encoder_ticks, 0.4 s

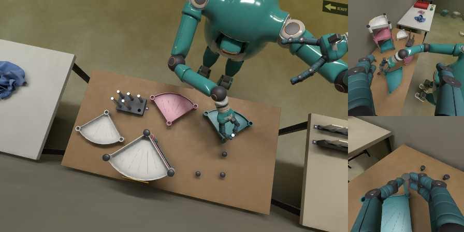R joints 82 16 -45 87 -139 62 -70, 586 188 207, 51 63 -58, 79 -61 3, 11, tips 0 -14 145, 12 14 146, -12 14 147. L joints 95 79 4 108 -58 99 -74, 347 206 578, 41 -70 -58, -86 -51 0, 126, tips 0 75 145, 12 -74 147, -12 -74 147. Torso joints 442. Base. Camera 817 -18 1208, -19 -10 -98, -41 91 -1
2986,2235,1536,3034,464,2751,1256,11,0,-14,145,12,14,146,-12,14,147,3126,2950,2096,3271,1384,3177,1201,126,0,75,145,12,-74,147,-12,-74,147,442,0,0,2048

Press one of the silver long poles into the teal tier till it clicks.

2980,2234,1532,3032,461,2743,1256,0,0,-13,145,12,13,146,-12,13,147,3126,2950,2096,3271,1384,3177,1201,126,0,75,145,12,-74,147,-12,-74,147,442,0,0,2048
